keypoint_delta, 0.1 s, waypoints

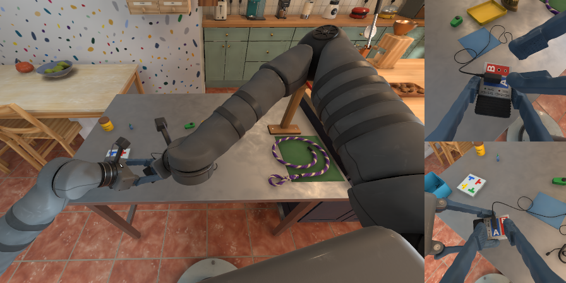R -164 429 313, -50 70 50, 71 0 71, 30. L -197 493 321, 47 69 54, 71 7 -70, 54. Camera 606, 0 74 68, 100 0 0

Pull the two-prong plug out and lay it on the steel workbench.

R496504502 L500500501494500505508501492
